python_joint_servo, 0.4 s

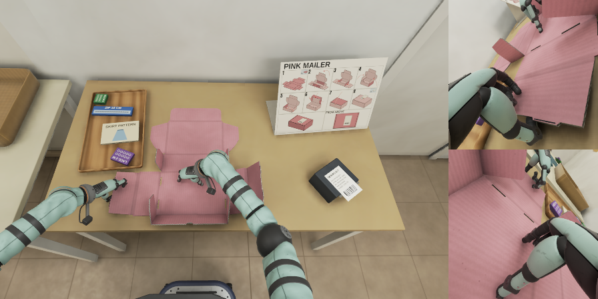R joints 53 12 -37 56 88 -73 -32, 537 13 13, 1 3 -100, 17 98 3, 54, tips 10 -9 103, 12 77 107, 5 38 54. L joints 30 60 -46 89 95 -30 -24, 501 267 5, 15 -14 -98, -70 68 -21, 25, tips 13 -13 91, 13 -66 91, 5 -37 62. Torso joints 281. Base. Camera 178 -86 897, 49 -4 -87, -1 -100 4
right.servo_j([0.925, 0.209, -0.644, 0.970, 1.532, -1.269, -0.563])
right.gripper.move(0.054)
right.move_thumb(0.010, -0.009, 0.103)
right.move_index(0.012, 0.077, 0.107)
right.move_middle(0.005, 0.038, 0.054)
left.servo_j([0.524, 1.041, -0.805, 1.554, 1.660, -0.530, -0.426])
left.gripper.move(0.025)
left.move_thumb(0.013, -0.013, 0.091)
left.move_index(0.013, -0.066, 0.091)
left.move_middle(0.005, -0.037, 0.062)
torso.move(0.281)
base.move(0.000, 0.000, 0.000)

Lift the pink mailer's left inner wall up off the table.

right.servo_j([0.920, 0.197, -0.641, 0.934, 1.535, -1.254, -0.600])
right.gripper.move(0.039)
right.move_thumb(0.012, 0.000, 0.106)
right.move_index(0.013, 0.078, 0.107)
right.move_middle(0.005, 0.038, 0.053)
left.servo_j([0.525, 1.047, -0.744, 1.605, 1.834, -0.601, -0.586])
left.gripper.move(0.013)
left.move_thumb(0.014, -0.022, 0.089)
left.move_index(0.014, -0.056, 0.089)
left.move_middle(0.005, -0.037, 0.059)
